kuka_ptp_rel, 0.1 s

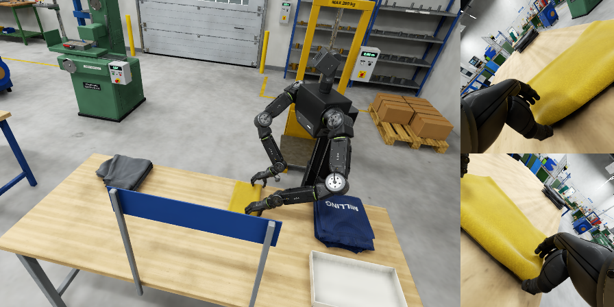R joints 66 -14 -141 82 40 -81 153, 367 41 38, 7 -3 -100, 92 -39 8, 52, tips 12 6 104, 17 72 105, 3 71 105, -11 72 102, -23 73 92. L joints 24 51 -65 84 35 -17 22, 476 250 38, 9 -5 -100, -88 47 -10, 52, tips 13 -7 105, 18 -72 105, 3 -72 105, -11 -72 102, -23 -73 92. Torso joints 921. Base. Camera 947 1139 1155, -26 -77 -58, -96 27 7

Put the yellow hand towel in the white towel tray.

R: PTP_REL {A1 0.81, A2 -0.35, A3 -0.13, A4 0.67, A5 0.99, A6 0.00, A7 0.39}
L: PTP_REL {A1 0.48, A2 0.64, A3 -0.35, A4 0.81, A5 0.75, A6 -0.48, A7 -0.10}
L: GRIP(52.2)
